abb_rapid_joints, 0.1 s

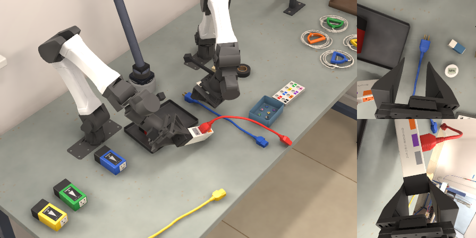R joints 6 -28 148 11 74 65, 345 -185 103, 69 35 -63, 47 45 76, 48. L joints 42 30 85 81 72 41, 233 35 77, -39 -6 -92, -3 100 -5, 54. Camera 1185 -1160 1387, -48 55 -68, 76 65 -2
T_ROB_R: MoveAbsJ [5.8,-28.3,148.4,11.2,73.8,65.2], vmax, fine, tool0;
T_ROB_R: g_MoveTo 47.7;
T_ROB_L: MoveAbsJ [42.3,29.6,84.8,80.9,72.3,41.1], vmax, fine, tool0;
T_ROB_L: g_MoveTo 54.0;

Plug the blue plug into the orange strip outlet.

T_ROB_R: g_MoveTo 37.7;
T_ROB_L: MoveAbsJ [42.3,30.6,87.3,81.3,71.6,40.1], vmax, fine, tool0;
